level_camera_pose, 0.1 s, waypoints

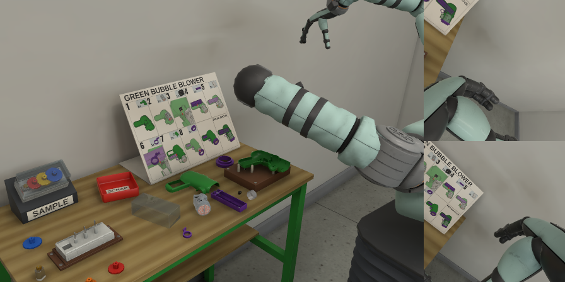R 325 245 1252, 0 100 0, -59 0 81, 81, tips 13 -10 103, 18 89 104, 3 90 105. L 339 434 1214, 77 -11 63, 44 -62 -64, 51, tips 12 -7 105, 18 -70 105, 3 -71 105. Base. Camera 674, 1 43 91, 100 -2 0
R581561563500600500441500581081t500500500i500500500m500500500 L585608553577489563544438436051t500500500i500500500m500500500 B500500500

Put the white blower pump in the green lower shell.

L584611550583496555541437434051m500501500 B500499500
